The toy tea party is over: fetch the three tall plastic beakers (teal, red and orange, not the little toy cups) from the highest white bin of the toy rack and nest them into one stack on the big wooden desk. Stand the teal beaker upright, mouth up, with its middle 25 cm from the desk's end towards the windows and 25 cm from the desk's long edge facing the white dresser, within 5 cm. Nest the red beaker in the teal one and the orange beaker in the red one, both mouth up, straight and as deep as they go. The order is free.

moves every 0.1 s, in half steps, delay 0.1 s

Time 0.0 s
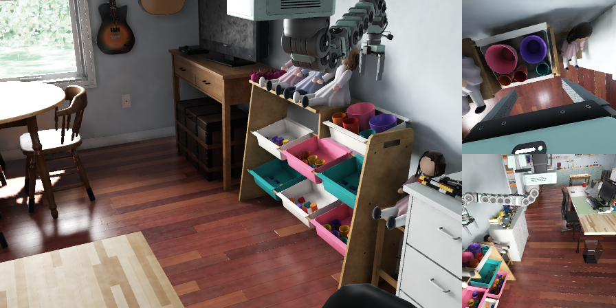C521 R663628824500600500542500409110e634554778

hold
E491494
E468478
E435455
E402432
E377415
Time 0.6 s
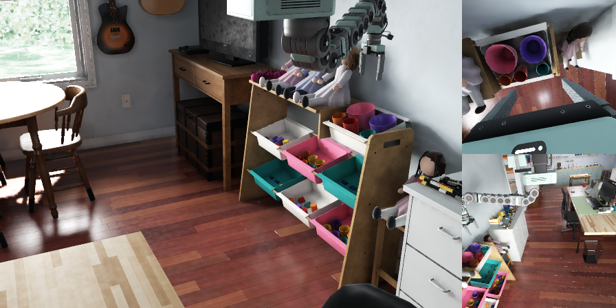C521 R663628824500600500542500409110e634554778

E365408
E368410
E386422
E416442
hold
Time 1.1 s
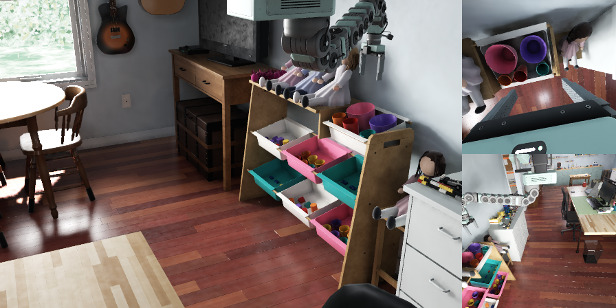C521 R663628824500600500542500409110e634554778

hold
hold
hold
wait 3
B499501499
B497508495
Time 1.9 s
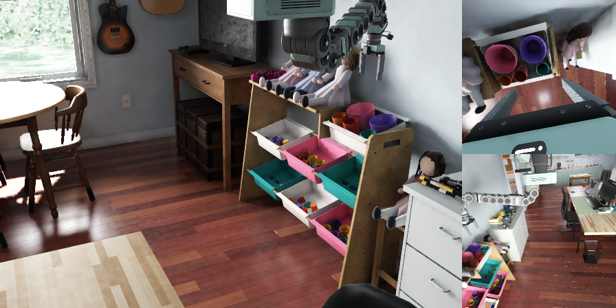C521 R663628824500600500542500409110e634554778

B493520488
B488533480
B484543473
B481551469
B480556466
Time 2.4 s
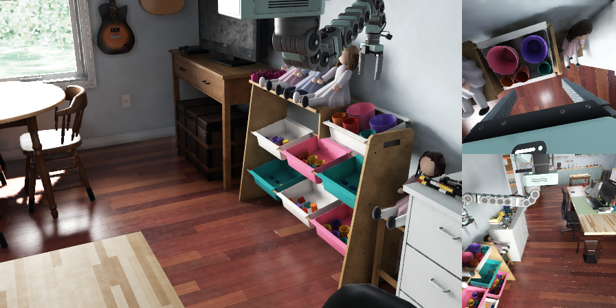C521 R661628827500600500534500406110e628554784

B479558464
B479558464
B481554466
B483547471
B486538476
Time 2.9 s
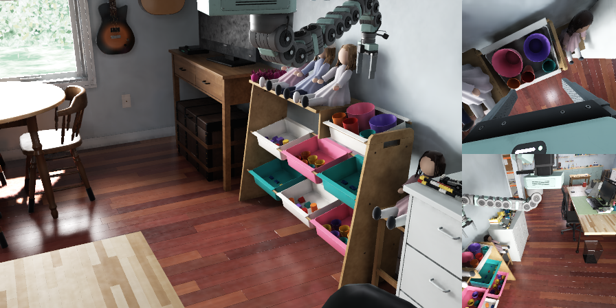C521 R659628834500600500522500402110e621554795

B490527483
B495515490
hold
hold
hold
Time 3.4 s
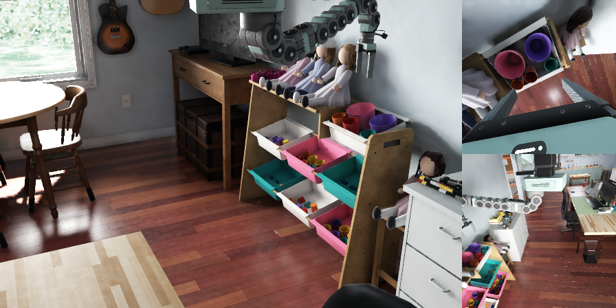C521 R659628836500600500519500402110e619554798

hold
hold
R494508506499492498495
R487518513499482496487e497512492
R482528517498474494500e492518496
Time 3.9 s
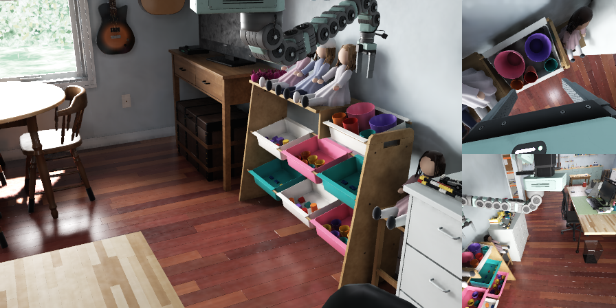C521 R657630837501600499525499403110e619555797

R479532520497470492478e486526496
R474534524497466492500e482534502
R474536524497464492478
R475536526499464492500
R474538524499466492487
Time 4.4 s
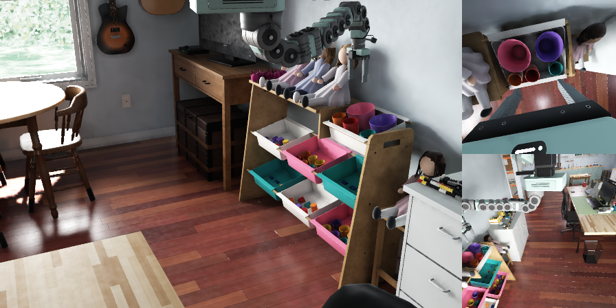C521 R651639843509600499553494415080e614563799

R474536524499466490500
R474536524497466491491e473532507
R475536526497466492500
R476536527499464492492
R477532525499464490500
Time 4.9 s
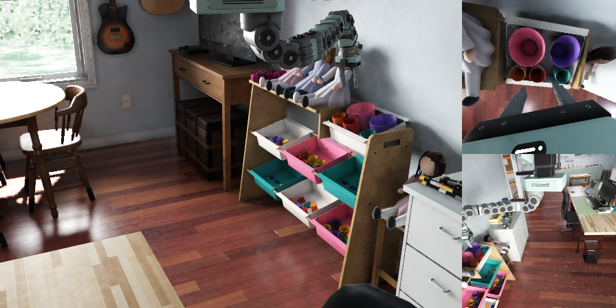C521 R645647849516599500574488434059e607570801

R474534524497466491491
R474532530499466492500
R476534527499464492491
R474536524499464492500
R473538526497466491492
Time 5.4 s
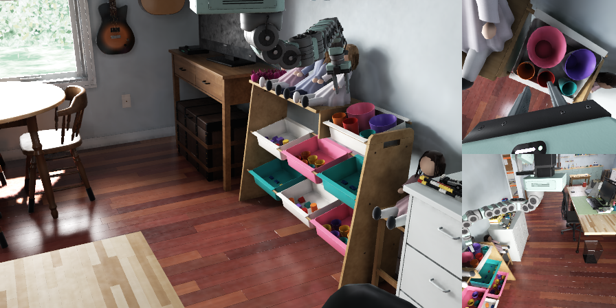C521 R638658857524597505591479464037e600573803

R473546531497466491500
R474558534499466492497
R479576531500474494500e481560519
R484584533501484496500
R488578527501492497500
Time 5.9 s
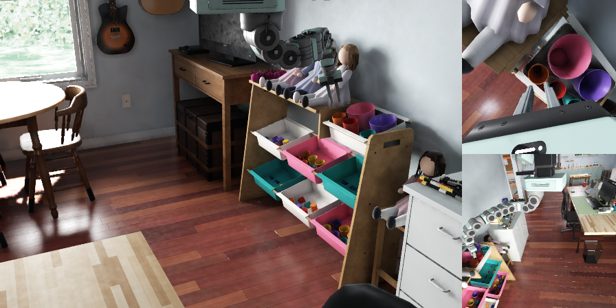C521 R632672864528595509595473487026e594585809

R496558520
R499530511
R499512503
hold
hold
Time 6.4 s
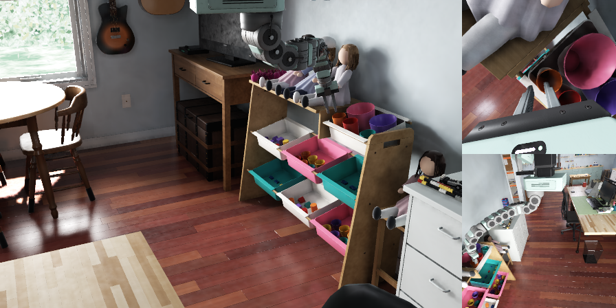C521 R631683867529595510595472490026e593590812

R508520504
R513540506
R513550506
R513546508
R508534504
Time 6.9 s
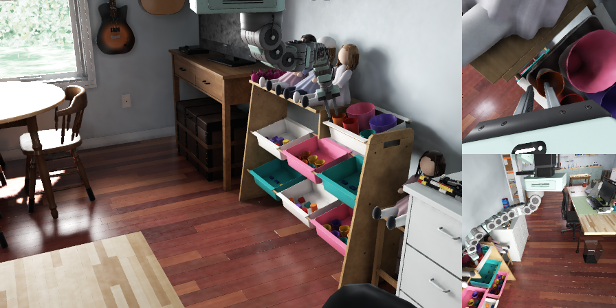C521 R634692869528595510596473489026e593600814

R504518501500500500493
R505504502
R501504502
hold
R500502500
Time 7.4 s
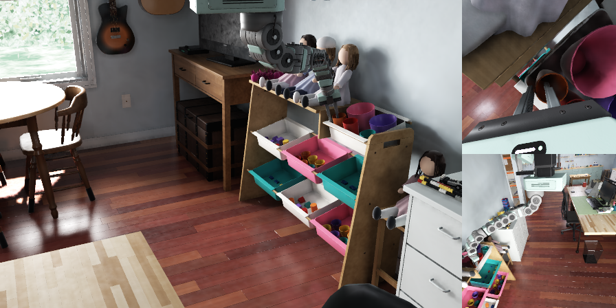C521 R634694869528595510596473489019e593602815

R500502500500500500493
hold
R500500500500500500496
hold
R500500500500500500497
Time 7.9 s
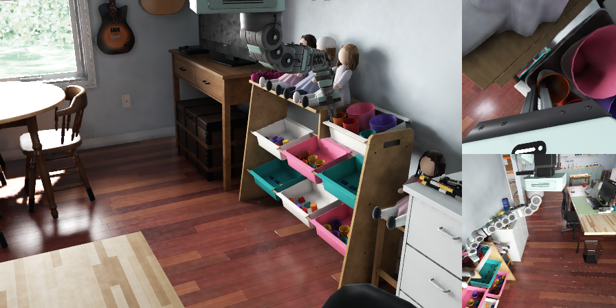C521 R634694869529595510596473489006e593602815

hold
hold
R493476498502500499504
R488452496502502499500
R489430493501510502500
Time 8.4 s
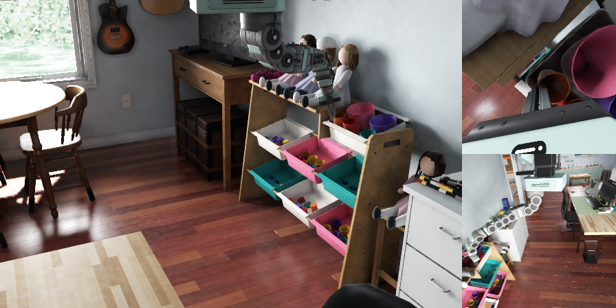C521 R633690869529595511595472489005e593597813

R486420496500518506500
R486418496501526508500
R489420499501532510500
R492424501502534512500
R495430498501534510500
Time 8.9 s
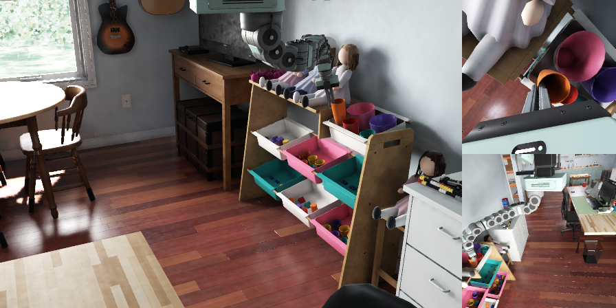C521 R630669869525597507592479466005e593588812

R502444487503534508500
R510458475505536507500
R524478458505536507500e526488472
R532490451504536505500e530486464
R539496446503534503500e533492461
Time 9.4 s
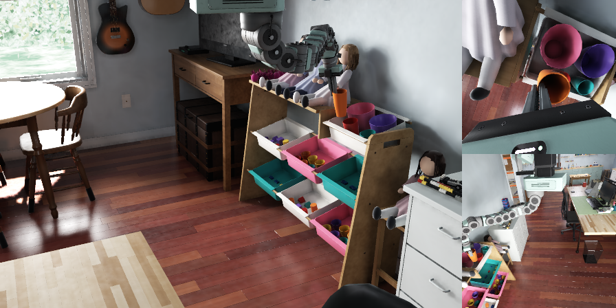C521 R633659862521598504579486441005e597585807

R532500446505532502500e529492454
R529498456505526502500e524492460
R520498468503520503500e516498473
R509500482
R504500494500504500500
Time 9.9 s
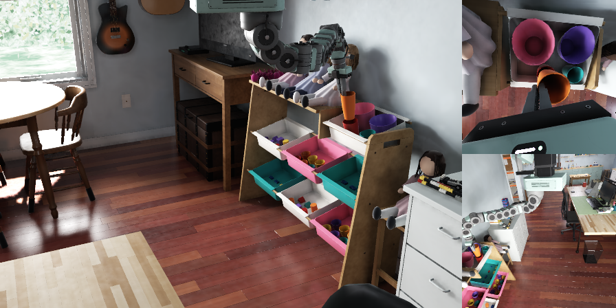C521 R640659851520598503563490423005e603584799

hold
hold
R501526502501498496500
R505554502504498492500
R505574502505500490500
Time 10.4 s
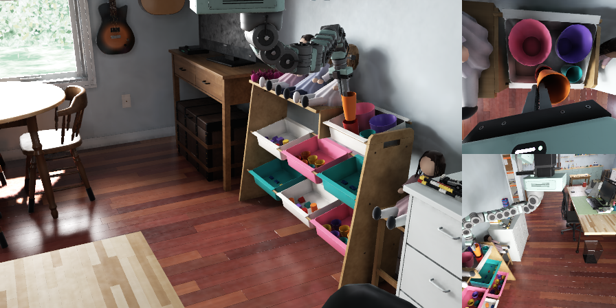C521 R641663851521598503563489423005e602587799

R508578504505500490500
R510572505504498492500
R513564506
R515552507
R514542504502500499523
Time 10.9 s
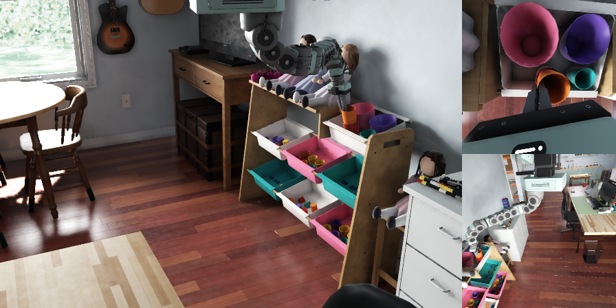C521 R643681853526596506563487423005e602596800

R509526501
hold
hold
hold
hold
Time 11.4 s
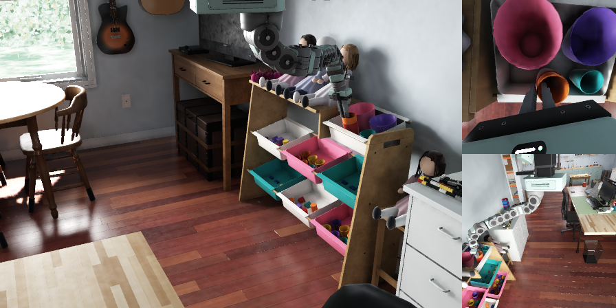C521 R645686853527596507563488423023e602598801

hold
hold
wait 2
R505522502
R510544505
R510554505499502498500
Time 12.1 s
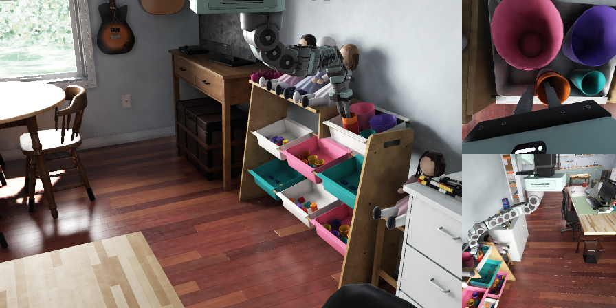C521 R646690854527596506562488423028e603601802

R510548503
R508532504
R505516502502500499493
R503506503
R502504499
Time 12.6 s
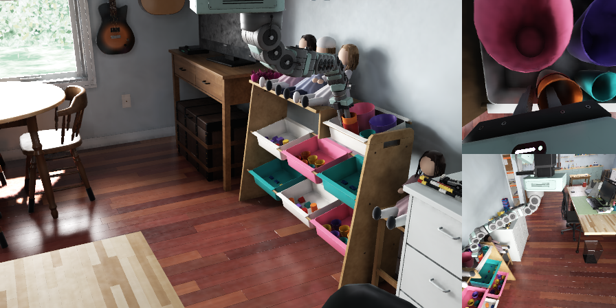C521 R647698854527596506562488422028e602606804

hold
hold
R502500499500500500493
hold
R500500500500500500495
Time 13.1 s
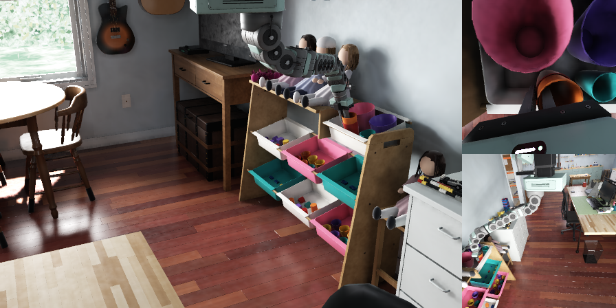C521 R647698854527596507562488422010e602606804

hold
R500500500500500500497
hold
R500500500500500500497
R500498500
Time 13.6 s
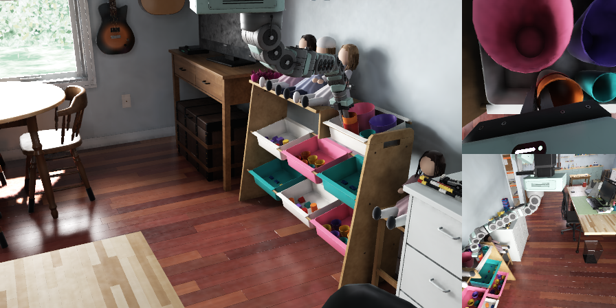C521 R647698854527596507562488422009e602606804

R495480498
R490458495
R487434494501506502500
R485418494502514506500
R487416494503522508500
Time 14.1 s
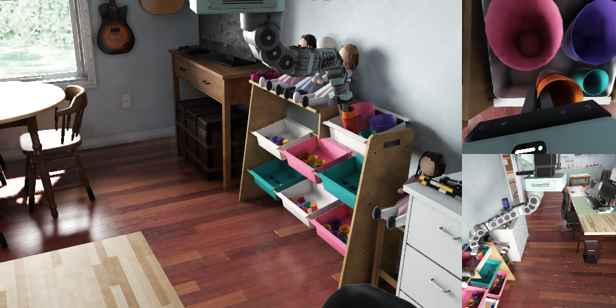C521 R645685853527596506558489419009e602598801

R495422491503528509500
R507438477502532512500
R522450459502532512500
R537470436499530511500
R550484425499526511500e545494459
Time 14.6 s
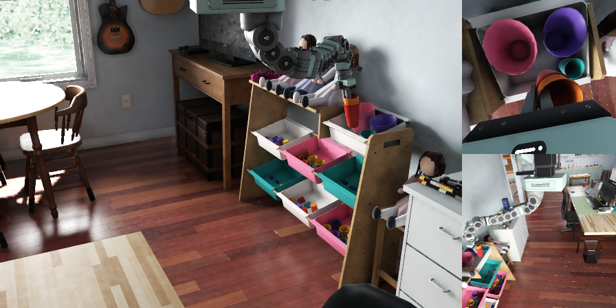C521 R649670844519598502535495407009e606595795

R554496418498524511500e556484453
R555496420499522509500e558476448
R543496434499518509500e548470456
R531500449500514506500e536480464
R518498473
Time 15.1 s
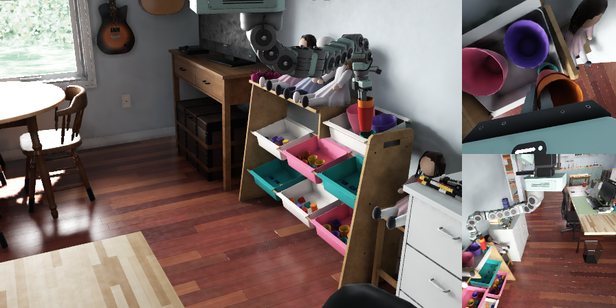C521 R661669826511599499518497402009e619590783

hold
R498498501498500501500
R500500500
hold
hold
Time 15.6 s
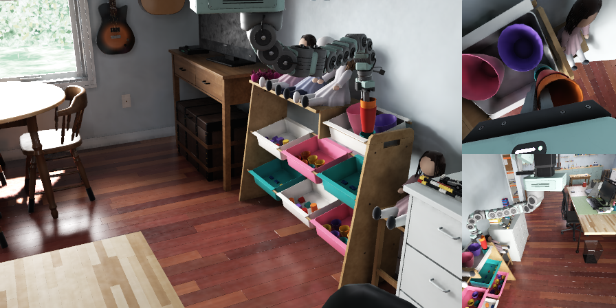C521 R661669824510599498517496402009e619589783

hold
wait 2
R500522500504500492500
R500546500507500485500
R497560499509500482500
R499558503511500483500
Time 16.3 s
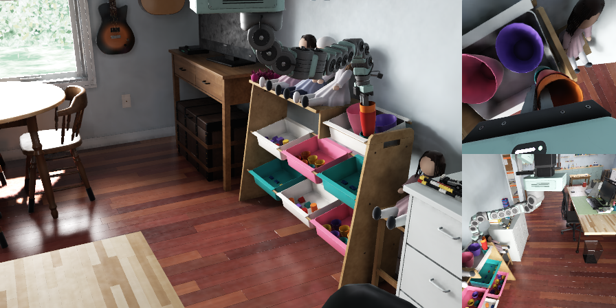C521 R661679825520598503517499401009e616594779

R503548503509500489500
R507540502504500492500
R510532505
R508530504502500499529
R507528502
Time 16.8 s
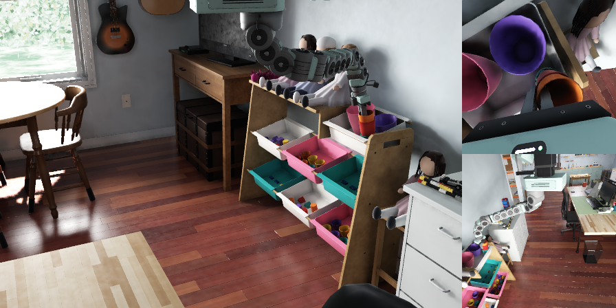C521 R663687825524597504517500401008e614599778

hold
hold
R500498500
hold
hold
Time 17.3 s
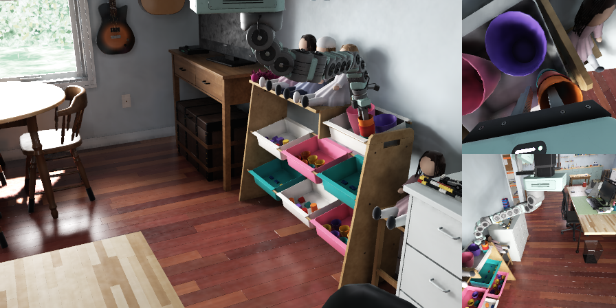C521 R663689825524597506517502401038e615601778

hold
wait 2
R503518501497500499500
R506536500
R504542501497502499500
R506540500497502499500
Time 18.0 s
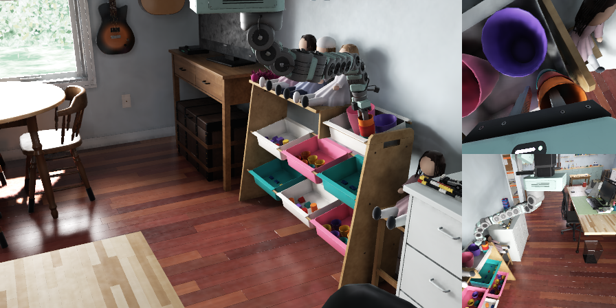C521 R664694825524597504517500401038e615604780

R503528503497500499500
R503516501498500501493
R503506501500500500500
R502504499
R500504500
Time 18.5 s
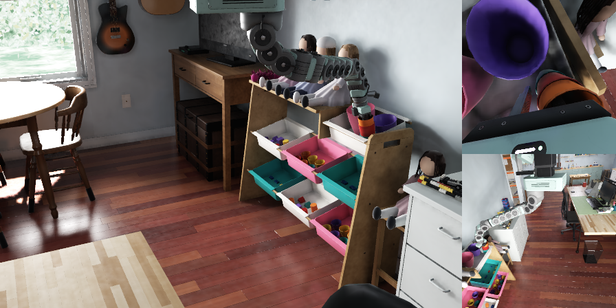C521 R665699825525597503516499401031e615607782

R498502501500500500493
hold
R500500500500500500493
hold
R500500500500500500494
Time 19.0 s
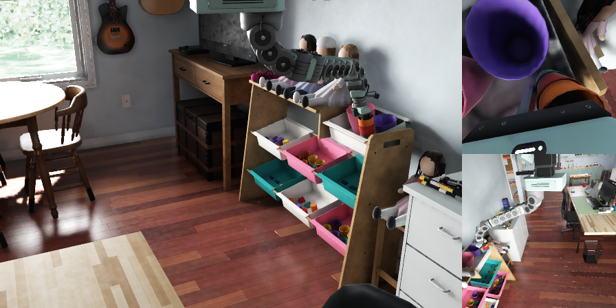C521 R665699825525597503516499401016e615607782

hold
R500500500500500500495
hold
R500498500500500500496
R496480499
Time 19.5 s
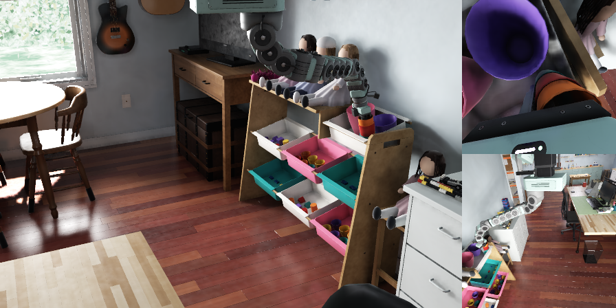C521 R665699825525597503516499401012e615607782

R490456495
R487430494499500504500
R487414492497500510500
R489402493493500515500
R490398495490500520500
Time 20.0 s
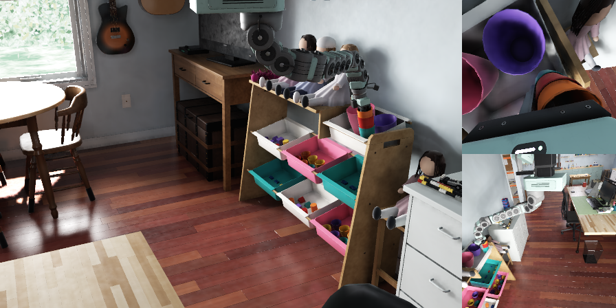C521 R661684824521598502516498401012e615597779

R485398494486500522500
R480400490486500522500
R478416493489500518500e525430523
R482436491493500515500e523426511
R490460495494500508500e515448507
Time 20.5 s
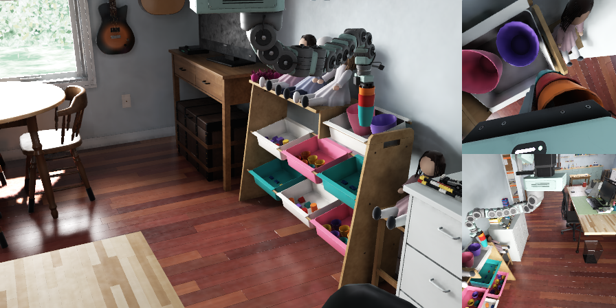C521 R657660822504600493517493402012e621581784

R495482498e504480505
Re501494502
hold
hold
hold
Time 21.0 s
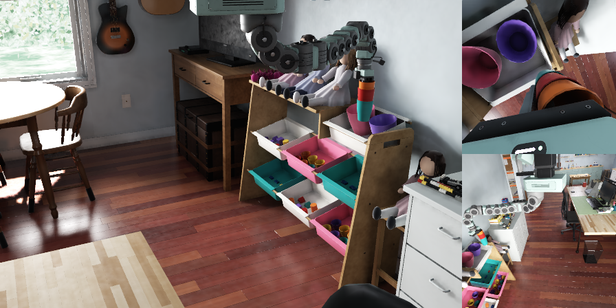C521 R656656821502600492517492402012e621578785

hold
hold
hold
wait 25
R512500479500508500500
R526500453500518500500
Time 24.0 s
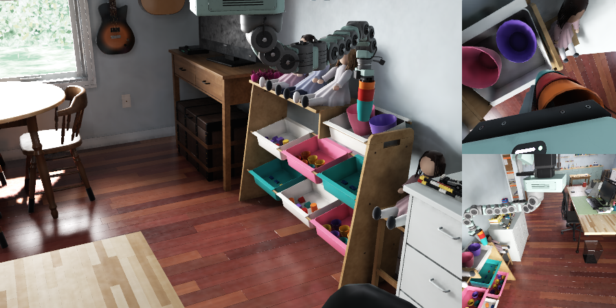C521 R657656820502600492515492402012e622578784

R543500422499530503500
R551500404499538503500e542458431
R558498387500544500500e546450412
R557496370500550500500e538474402
R550502370502550499500
